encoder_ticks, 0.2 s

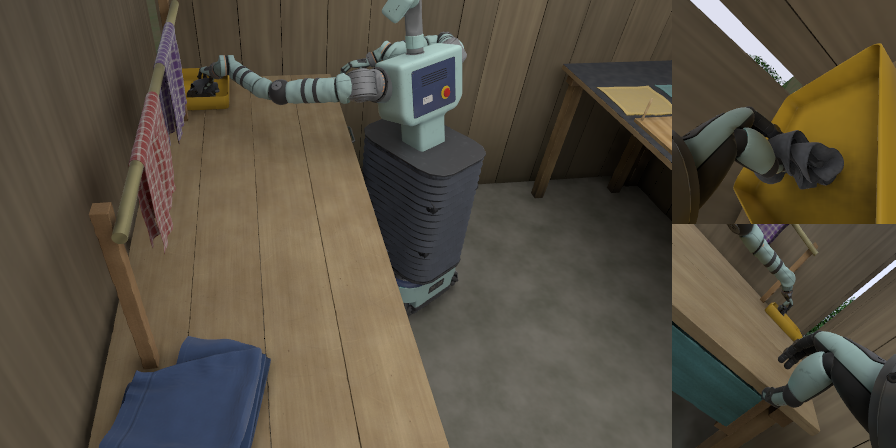R joints 66 63 -59 129 51 -40 49, 473 -33 863, 23 36 -91, 50 76 42, 40, tips 13 13 104, 18 66 105, 4 66 105. L joints 70 53 -25 41 57 -47 28, 772 502 872, 33 9 -94, -90 -28 -34, 4, tips -4 -28 102, 17 -40 104, 6 -50 107. Torso joints 149. Base. Camera -1125 1412 1893, 57 -50 -66, -64 -77 4
2796,2765,1374,3516,2628,1589,2610,40,13,13,104,18,66,105,4,66,105,2847,2654,1761,2518,2697,1514,2365,4,-4,-28,102,17,-40,104,6,-50,107,149,0,0,2048

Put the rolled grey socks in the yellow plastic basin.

2796,2765,1374,3516,2627,1589,2610,41,13,12,105,18,66,105,4,66,106,2831,2646,1760,2511,2688,1541,2359,0,16,-66,83,16,-19,91,4,-31,97,149,0,0,2048
